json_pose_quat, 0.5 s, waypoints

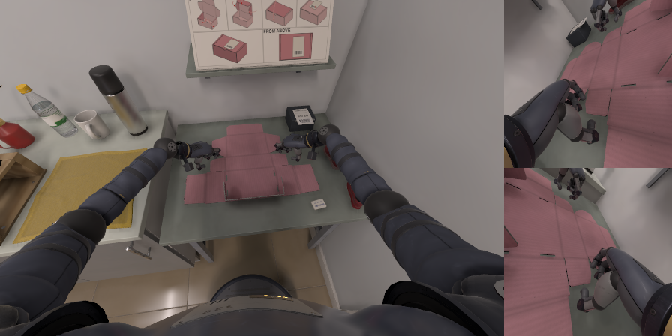R 650 -183 22, 7 12 -99, 52 84 14, 30, tips 16 16 107, 16 77 108, 6 44 75, -10 40 66, -22 39 60. L 631 150 21, 9 -11 -99, -61 78 -14, 30, tips 16 -16 107, 16 -78 107, 6 -44 74, -10 -40 66, -21 -39 59. Base. Head -3 54. Camera 124 -4 671, 59 -3 -81, -5 -100 0
{"right": {"position": [0.650, -0.183, 0.022], "rotation": [0.018, 0.273, 0.960, 0.066], "gripper": 0.030, "thumb": [0.016, 0.016, 0.107], "index": [0.016, 0.077, 0.108], "middle": [0.006, 0.044, 0.075], "ring": [-0.010, 0.040, 0.066], "little": [-0.022, 0.039, 0.060]}, "left": {"position": [0.631, 0.150, 0.021], "rotation": [0.023, -0.328, 0.942, -0.067], "gripper": 0.030, "thumb": [0.016, -0.016, 0.107], "index": [0.016, -0.078, 0.107], "middle": [0.006, -0.044, 0.074], "ring": [-0.010, -0.040, 0.066], "little": [-0.021, -0.039, 0.059]}, "base": [0.000, 0.000, 0.000], "head": [-0.053, 0.943]}

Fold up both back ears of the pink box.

{"right": {"position": [0.650, -0.174, -0.001], "rotation": [0.011, 0.273, 0.961, 0.036], "index": [0.016, 0.077, 0.107], "middle": [0.006, 0.044, 0.074], "little": [-0.021, 0.039, 0.060]}, "left": {"position": [0.632, 0.142, -0.002], "rotation": [0.013, -0.328, 0.944, -0.034], "ring": [-0.010, -0.040, 0.065]}, "head": [-0.054, 0.943]}
